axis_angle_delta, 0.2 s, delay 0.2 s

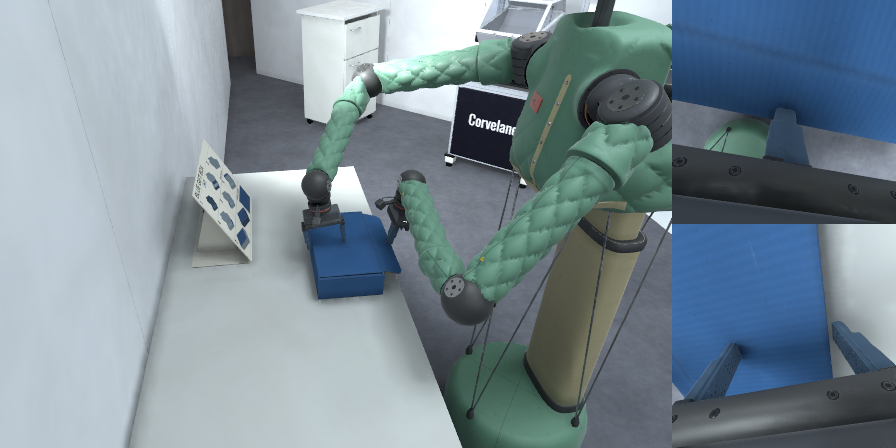R 728 -116 85, -13 1 -99, 99 0 -13, 101. L 520 -118 72, 26 0 -96, 0 -100 0, 0. Base. Camera 884 1196 1013, -12 -83 -55, -99 14 0

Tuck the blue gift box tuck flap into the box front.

right position: 0.1 0.0 -0.1; rotation: -0.04 -1.00 0.00 0.5; gripper: 10.1
left position: 0.4 0.2 -4.1; rotation: 0.00 0.98 -0.21 0.2; gripper: 0.0
base: 0.0 0.0 0.0
